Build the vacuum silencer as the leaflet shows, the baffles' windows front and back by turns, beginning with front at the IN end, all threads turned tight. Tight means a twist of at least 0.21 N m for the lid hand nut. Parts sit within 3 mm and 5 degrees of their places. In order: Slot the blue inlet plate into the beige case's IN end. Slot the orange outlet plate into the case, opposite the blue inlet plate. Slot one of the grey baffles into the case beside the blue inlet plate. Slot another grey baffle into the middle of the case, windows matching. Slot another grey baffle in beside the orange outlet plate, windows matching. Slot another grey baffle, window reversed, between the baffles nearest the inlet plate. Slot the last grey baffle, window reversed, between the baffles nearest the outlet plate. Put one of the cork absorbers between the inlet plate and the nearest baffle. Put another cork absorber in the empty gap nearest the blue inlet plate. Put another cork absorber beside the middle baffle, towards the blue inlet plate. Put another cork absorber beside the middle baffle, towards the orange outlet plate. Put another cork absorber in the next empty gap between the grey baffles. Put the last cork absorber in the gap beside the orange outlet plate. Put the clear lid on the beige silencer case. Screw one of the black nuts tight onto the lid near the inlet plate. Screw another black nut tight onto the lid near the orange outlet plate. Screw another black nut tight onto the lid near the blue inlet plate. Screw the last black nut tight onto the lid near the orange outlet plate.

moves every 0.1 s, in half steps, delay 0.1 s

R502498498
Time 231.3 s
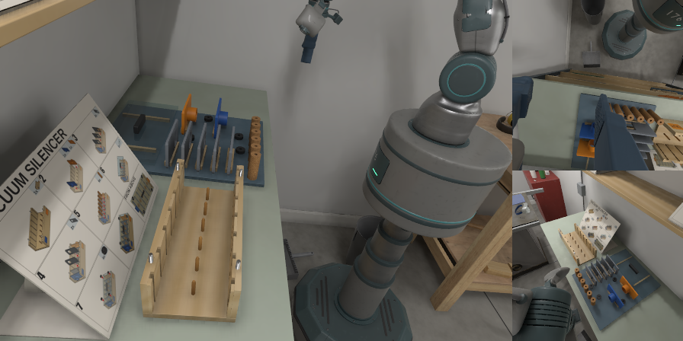C536 R555586528500600500486500401090e619465486

E507510
E524534
E548568
E570600
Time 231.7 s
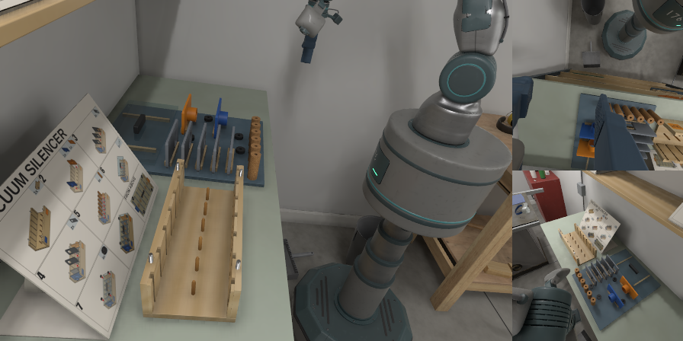C536 R555587528500600499486499401090e619466486

E584620
E586623
E575608
E552576
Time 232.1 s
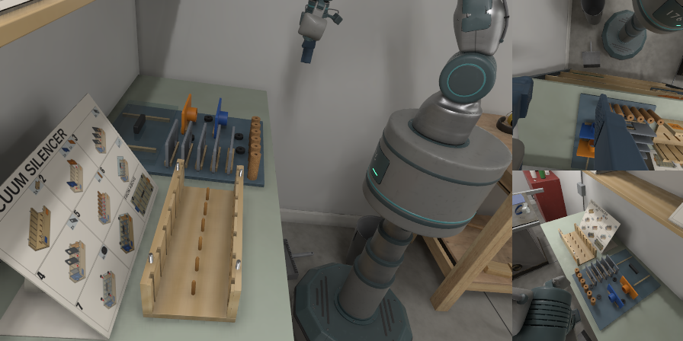C536 R555587528500600499486499401090e619466486

hold
hold
hold
hold
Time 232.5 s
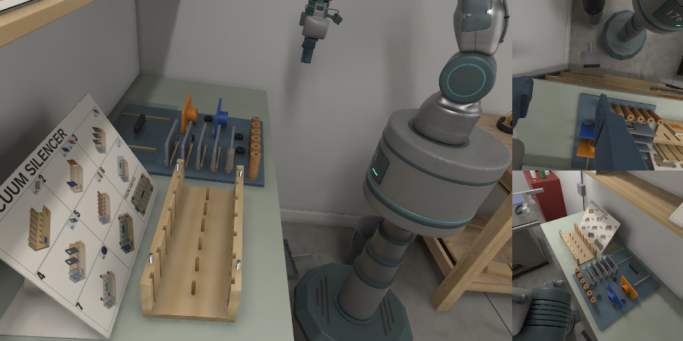C536 R555587528500600499486499401090e619466486

hold
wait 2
B503502500
B512508500
B525517500
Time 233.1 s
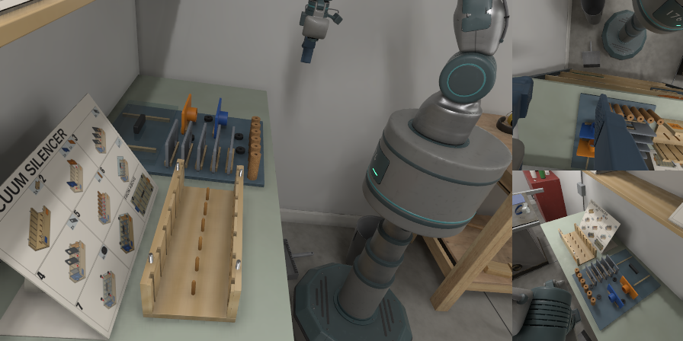C536 R555586528500600499486499401090e619466486

B537525500
B545531499
B550534499
B551535499
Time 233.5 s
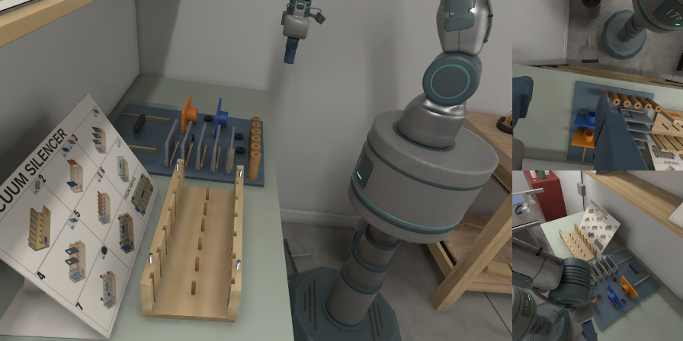C536 R537587519500600499486500401090e604466479

B550534500
B545531500
B536525500
R506496499 B525517500
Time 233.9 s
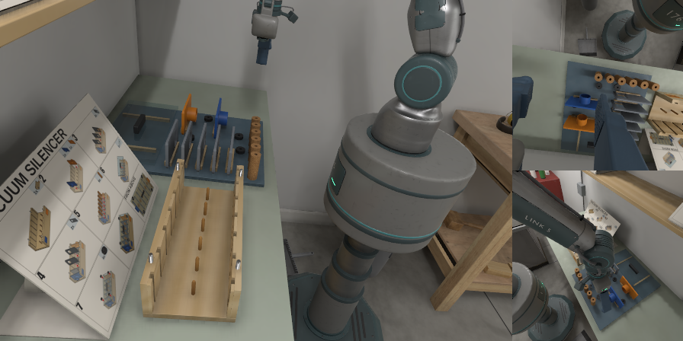C536 R516587509501600499486500401090e582466468

B512508500
hold
hold
R497504504500490500460 B500500500
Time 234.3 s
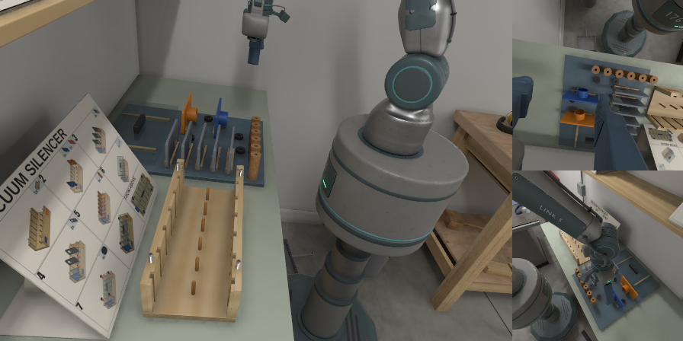C536 R512586506500600500486500401090e576465464

R487514508500478500460
R478528518500456500460
R474540530500436500460
R467550539502420500460
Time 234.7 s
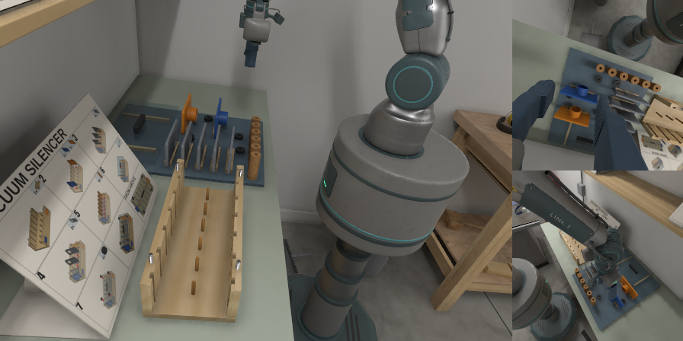C536 R509591509501600499509499400053e572467467

R461558542502410500473
R459560543502404501500
R460560547499402502500
R460558545500402503500
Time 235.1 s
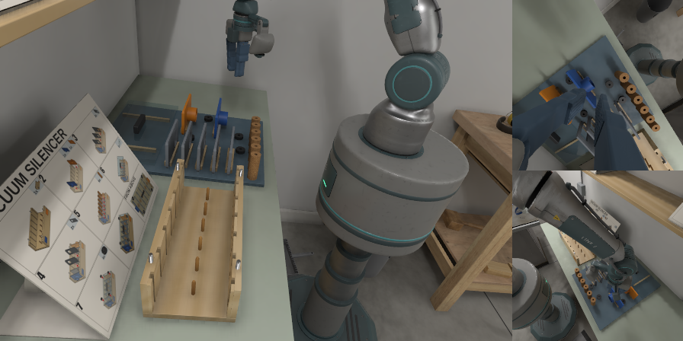C536 R500603519501600500567499426021e560475476

R461560543501406501500
R465556538503416501500
R472556531501432502500
R482558519500454502500
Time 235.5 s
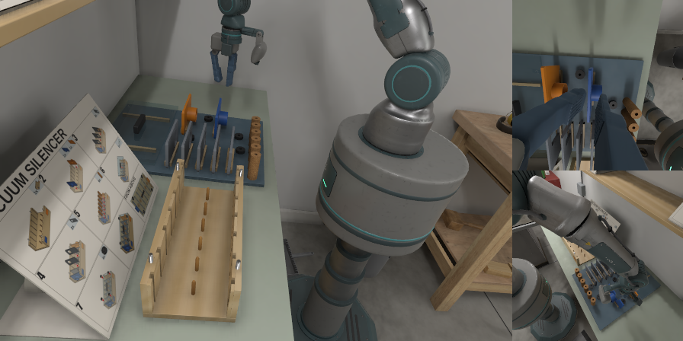C536 R492616528501600499598499481021e550486485

R491560509502474502500
R496544502
R500524498
hold
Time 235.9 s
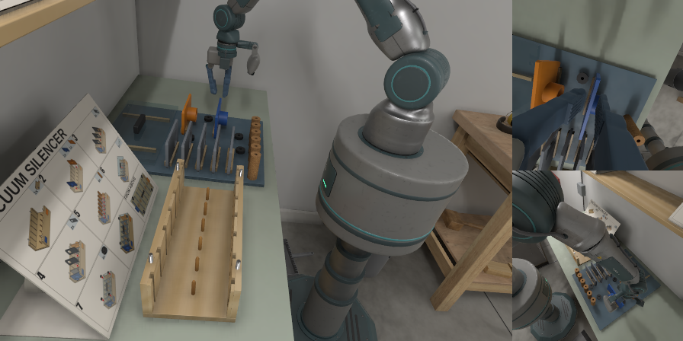C536 R490627530500600500600500498021e544494490

hold
R502496498
R502498498
hold
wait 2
